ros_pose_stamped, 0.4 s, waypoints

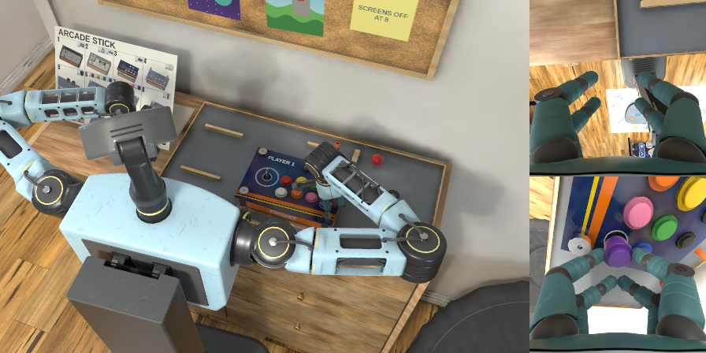R 379 -315 107, 23 -15 -96, 91 39 16, 26, tips 19 -20 130, 19 23 131, -19 7 127, -19 -8 127. L 333 213 161, 0 0 -100, -17 -98 0, 44, tips 18 30 131, 19 -30 132, -19 -30 131, -19 30 131. Base. Camera -392 -354 1227, 57 17 -81, 26 -96 -1
right_pose: {position: {x: 0.3787, y: -0.3146, z: 0.1068}, orientation: {x: 0.553, y: 0.822, z: 0.003, w: 0.141}}
right_gripper: {position: 0.0264}
right_thumb: {thumb_x: 0.0186, thumb_y: -0.0199, thumb_z: 0.1304}
right_index: {index_x: 0.0186, index_y: 0.0227, index_z: 0.1309}
right_middle: {middle_x: -0.0186, middle_y: 0.0071, middle_z: 0.1266}
right_ring: {ring_x: -0.0186, ring_y: -0.0081, ring_z: 0.1269}
left_pose: {position: {x: 0.3334, y: 0.2126, z: 0.1605}, orientation: {x: 0.996, y: -0.087, z: -0.001, w: 0.000}}
left_gripper: {position: 0.0445}
left_thumb: {thumb_x: 0.0185, thumb_y: 0.0303, thumb_z: 0.1312}
left_index: {index_x: 0.0186, index_y: -0.0304, index_z: 0.1315}
left_middle: {middle_x: -0.0186, middle_y: -0.0302, middle_z: 0.1313}
left_ring: {ring_x: -0.0186, ring_y: 0.0303, ring_z: 0.1308}
base: {forward: 0.0000, left: 0.0000, turn_left: 0.000}

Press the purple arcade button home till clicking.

right_pose: {position: {x: 0.3839, y: -0.3123, z: 0.1049}, orientation: {x: 0.389, y: 0.911, z: 0.040, w: 0.131}}
right_gripper: {position: 0.0119}
right_thumb: {thumb_x: 0.0186, thumb_y: -0.0101, thumb_z: 0.1274}
right_index: {index_x: 0.0186, index_y: 0.0070, index_z: 0.1260}
right_middle: {middle_x: -0.0186, middle_y: 0.0066, middle_z: 0.1268}
right_ring: {ring_x: -0.0186, ring_y: -0.0069, ring_z: 0.1261}
left_pose: {position: {x: 0.3334, y: 0.2127, z: 0.1605}, orientation: {x: 0.996, y: -0.087, z: 0.000, w: 0.000}}
left_gripper: {position: 0.0449}
left_thumb: {thumb_x: 0.0185, thumb_y: 0.0305, thumb_z: 0.1312}
left_index: {index_x: 0.0186, index_y: -0.0307, index_z: 0.1315}
left_middle: {middle_x: -0.0186, middle_y: -0.0305, middle_z: 0.1313}
left_ring: {ring_x: -0.0186, ring_y: 0.0306, ring_z: 0.1309}
